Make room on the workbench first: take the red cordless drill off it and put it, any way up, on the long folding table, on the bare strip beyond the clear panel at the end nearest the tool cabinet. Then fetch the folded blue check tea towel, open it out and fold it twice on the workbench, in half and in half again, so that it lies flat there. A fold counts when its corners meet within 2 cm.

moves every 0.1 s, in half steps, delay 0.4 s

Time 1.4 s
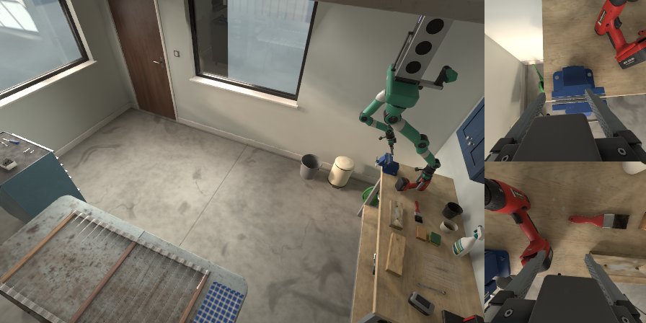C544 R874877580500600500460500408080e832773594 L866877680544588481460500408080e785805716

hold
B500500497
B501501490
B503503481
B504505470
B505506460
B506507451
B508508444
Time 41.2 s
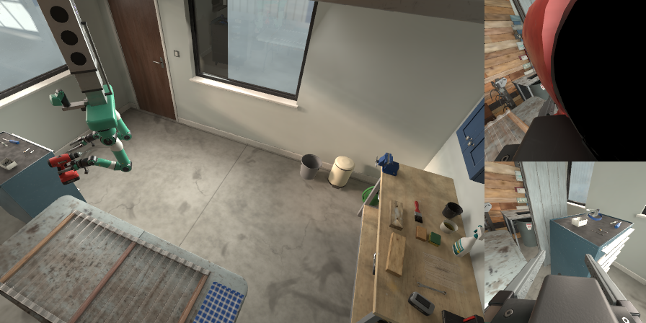C544 R141869653413531462460500592080e249865700 L169853573406520473475510596036e280867603

R499554498e500554500 L500550500e498554501
R498554499e500554500 L500548500e498554501
R498552499e500554500 L499546498e498554499
R498554499e500554500 L499548498e498554501
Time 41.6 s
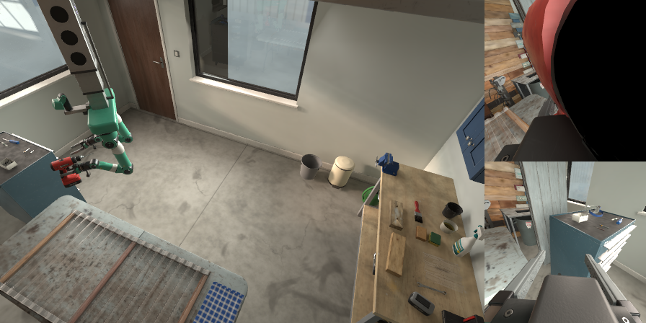C544 R141878653413531462460500592080e249873700 L169863572406520473475510596036e281875603

R499552498e500554500 L499548498e498554499
R499554498e500554500 L500550500e498554501
R500552500e500554500 L500548500e498554499
R500552500e500554500 L500548500e498554499
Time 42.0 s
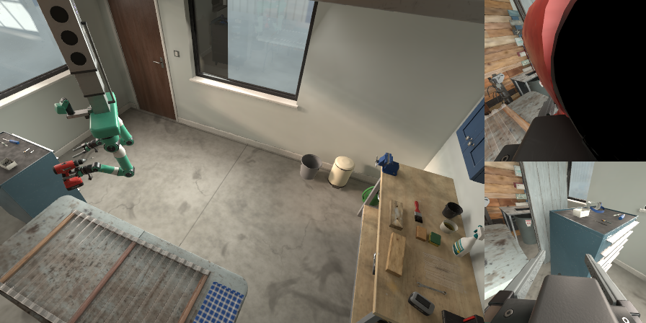C544 R141887653413531462460500592080e249882700 L169872573406520473475510596036e281884603

R498552501e500554500 L498548499e498554499
R498552499e500554500 L498546499e496554499
R498552499e500554500 L498548499e498554499
R499552498e500554500 L500546500e498554499
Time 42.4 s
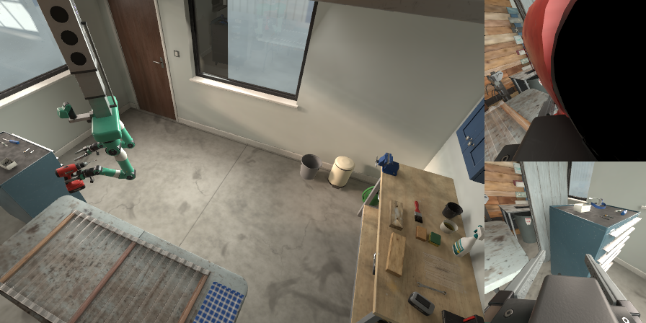C544 R141897653413531462460500592080e249893700 L169882572406520473475510596036e281895603

R499554498e500554500 L500550500e500554500
R499552498e500554500 L500548500e498554501
R498554499e500554500 L499550498e498554501
R498552499e500554500 L499546498e498554499
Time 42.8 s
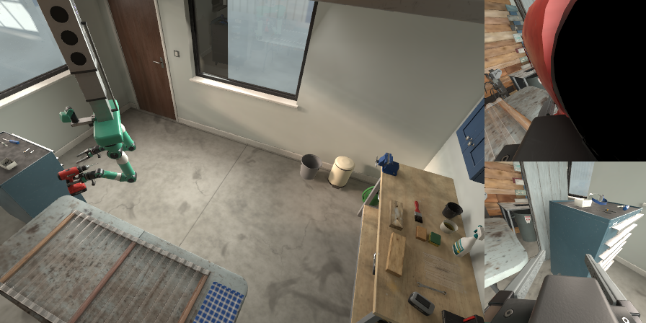C544 R141904653413531462460500592080e249899700 L169889572406520473475510596036e281901603

R498552499e500554500 L499546498e498554499
R499546498e500554500 L500542500e496554499
R500538500e498554499 L500534500e491554498
R499526498e498540499 L500522500e493540498
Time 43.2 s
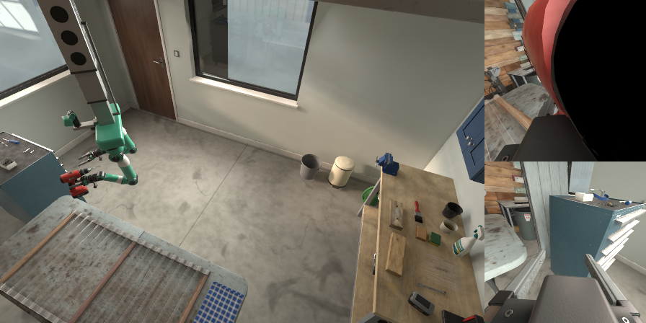C544 R141913653413531462460500592080e249908700 L169898573406520473475510596036e281910603

hold
R498504499 L498500499
hold
hold
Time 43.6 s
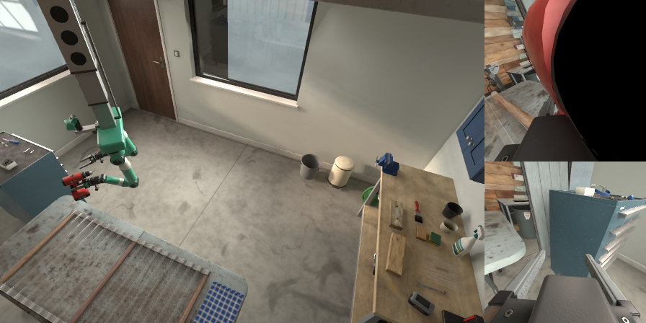C544 R141921653413531462460500592080e249917700 L169906573406520473475510596036e281918603

hold
L486506485503496497500
L467518469505490495500
L443530449507482494500
L425536435507478494500
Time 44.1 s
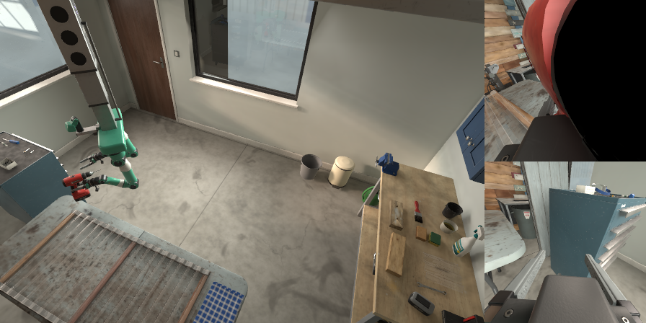C544 R141923653413531462460500592080e249919700 L169907572406520473475510596036e280921603

L414536423507474494500
L409532418505472495500
L404524417505472495500
L402516416503472495500
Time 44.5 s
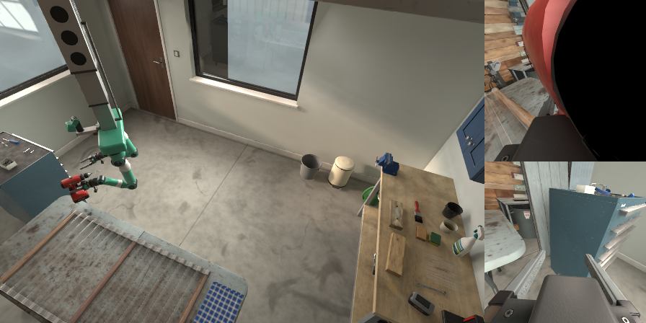C544 R141923653413531462460500592080e249919700 L164910569407522470471509595036e275922602

L400502418501472498500
L398490419499472498500
L399476423498474501500
L403468428498478501500
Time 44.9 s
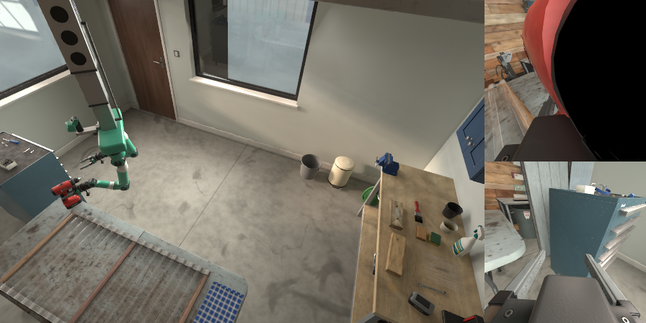C544 R141923653413531462460500592080e249919700 L150917556414525456457508590036e259920598

L418470441498482501500
L434482453498488501500
L451502463
L461520469
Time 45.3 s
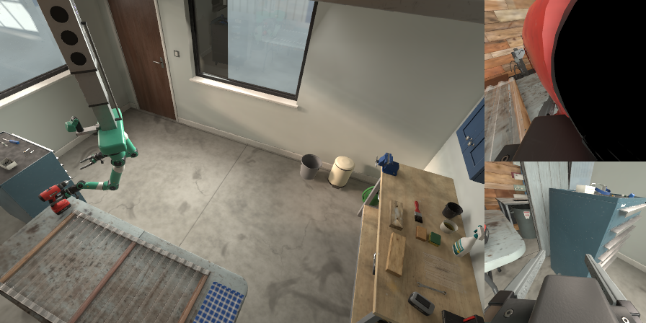C544 R141923653413531462460500592080e249919700 L133918543422525443443509582036e239914593

L468530473
L473530476
L479522485
hold
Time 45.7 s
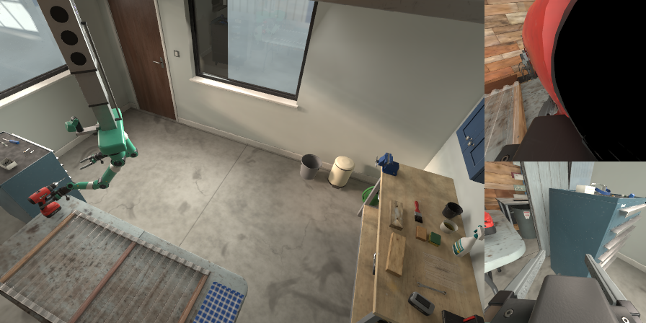C544 R141923653413531462460500592080e249919700 L121916533427523436437511577036e224903588

hold
hold
L495494497
hold
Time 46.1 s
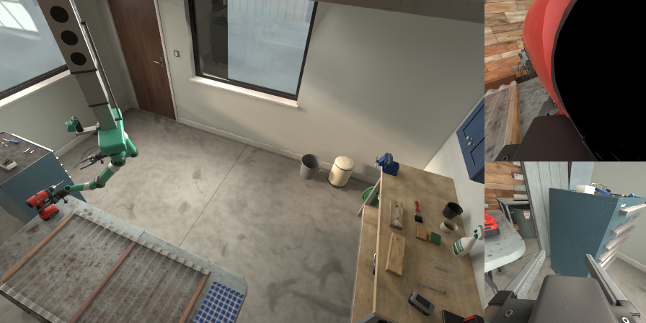C544 R141923653413531462460500592080e249919700 L117921530427523436437511577036e221900587

L495496497
L495502497
L495506497
L495510497
L496510499504498501500
L496512499
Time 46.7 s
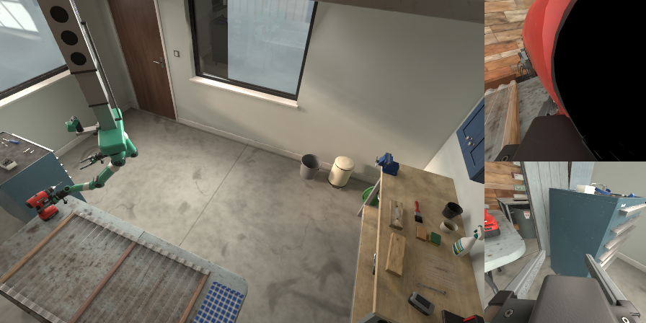C544 R141923653413531462460500592080e249919700 L117922530427523436437511577036e220899586

L496510499
L495512497
L498514499
L500516500
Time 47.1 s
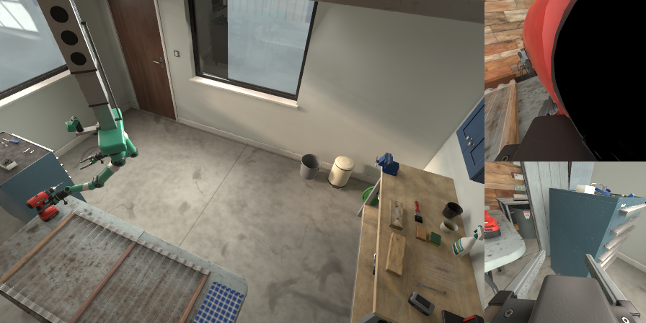C544 R141923653413531462460500592080e249919700 L117924530427523436436510576036e219898586

L501496502501500498500
L502496501502500499500
hold
hold
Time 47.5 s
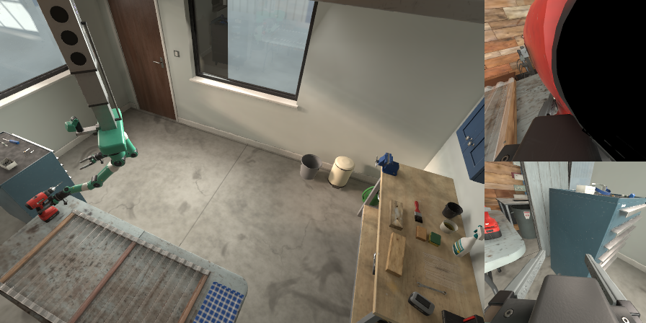C544 R141923653413531462460500592080e249919700 L116925529427524436436510576036e218897586

hold
hold
L500494500501500498500
hold
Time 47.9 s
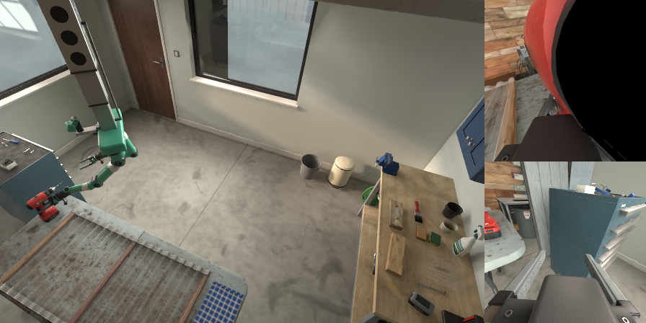C544 R141923653413531462460500592080e249919700 L116925529427525436436510576036e219897586

hold
hold
hold
L495500497499500502534
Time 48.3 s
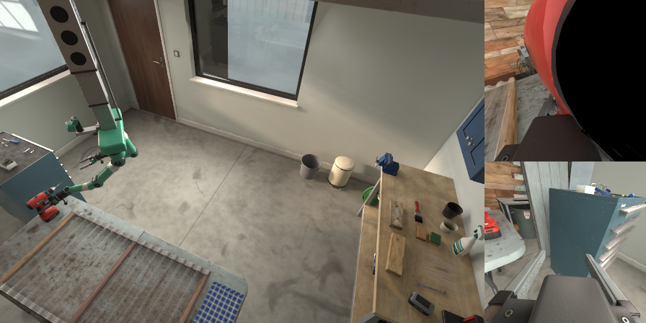C544 R141923653413531462460500592080e249919700 L117925529427525436436510576036e219898586

L495500497499500504500
L498500499497500505500
hold
hold
hold
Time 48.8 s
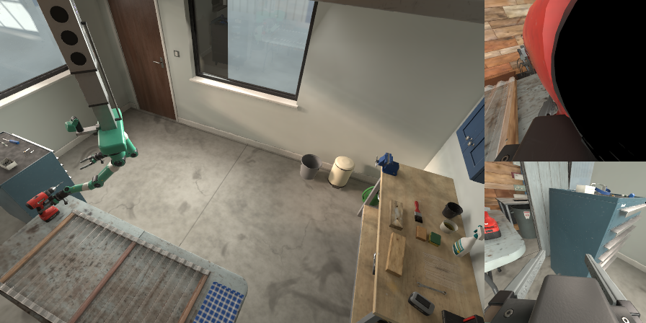C544 R141923653413531462460500592080e249919700 L116924529427525436436510576042e219897586

hold
hold
hold
hold
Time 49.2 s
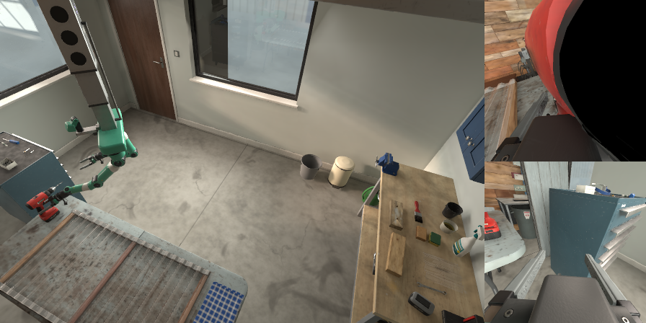C544 R141923653413531462460500592080e249919700 L116924529427522435436510576070e219898586

hold
L511496510
L527492524
L548488541
R500500500500500500460 L562484554500500500466
R500500500500500500460 L569482561
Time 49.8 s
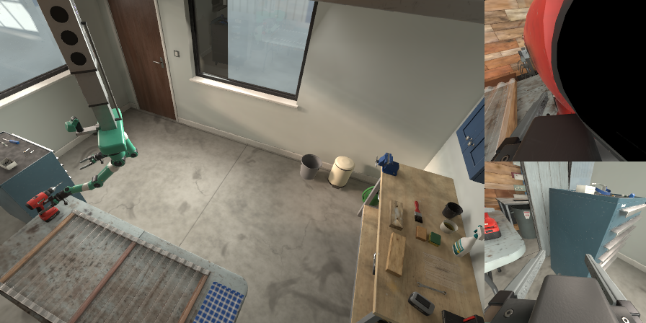C544 R141923653413531462460500592080e249919700 L116925529427523435436510576070e219898586

R499500498500500500460 L571482560500502500500
R497504488501498498460 L579504556505506497500
R496508476501494496473 L589532549511512493500
R493512465503492495500 L598552551516520490500
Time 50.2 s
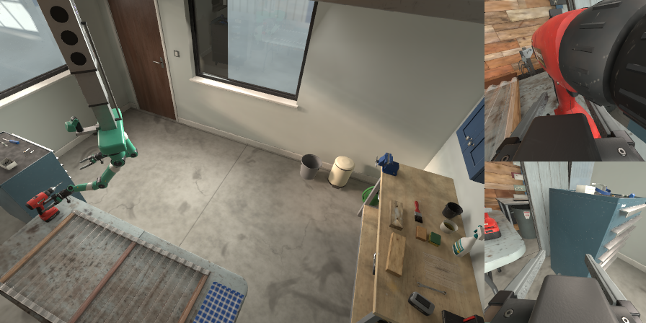C544 R141923653413531462460500592080e249919700 L124923536427523435436510576070e230908591

R491514459503490495500 L605556555517526487500
R491516457502490493500 L608544567516530490500
R490514455502490493500 L607528578514534492500
R493512456502490493500 L601510586511536495500
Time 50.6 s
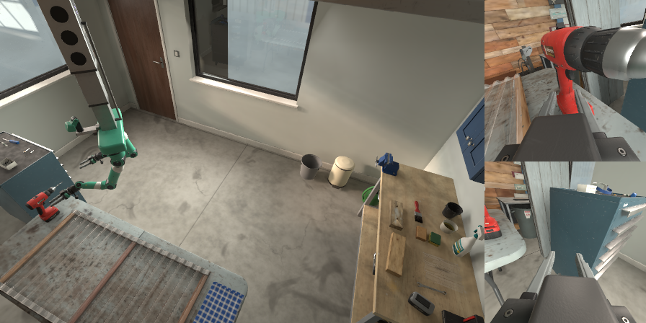C544 R141923651414532461459500591036e248920699 L135923544426526438438509578036e240914595

R494510460505490495500 L592496586508536498500
R496508468503492495500 L575488574506530500500
R498506476503494497500 L557486560505524503500
R498504484501496498500 L534490537502516501500
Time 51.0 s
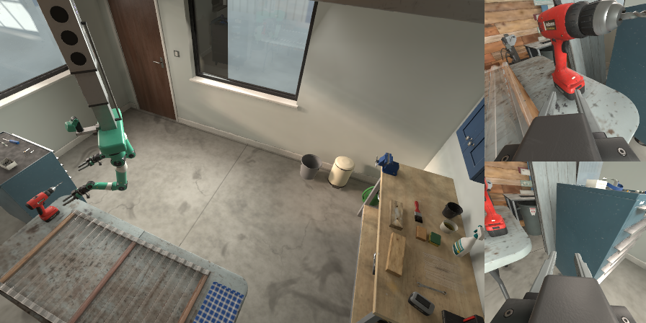C544 R139926644417536457454500589036e241921697 L154931556418536456454504589036e265921599

L517494518
hold
hold
L500500500
